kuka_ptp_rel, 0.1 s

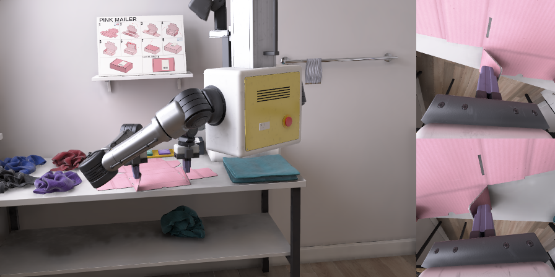R joints 75 19 -97 113 71 -82 117, 393 1 60, 1 4 -100, -38 -93 -4, 0. L joints 47 40 -56 110 62 -101 35, 472 195 60, -1 -3 -100, -37 -93 3, 0. Torso joints 315. Base. Camera -1128 1145 591, 75 -63 -21, -64 -76 -3

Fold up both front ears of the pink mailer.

R: PTP_REL {A1 -0.47, A2 -0.89, A3 -0.16, A4 -1.32, A5 -0.37, A6 0.28, A7 -0.30}
L: PTP_REL {A1 -0.37, A2 -0.68, A3 -0.51, A4 -0.02, A5 -0.71, A6 0.25, A7 0.59}
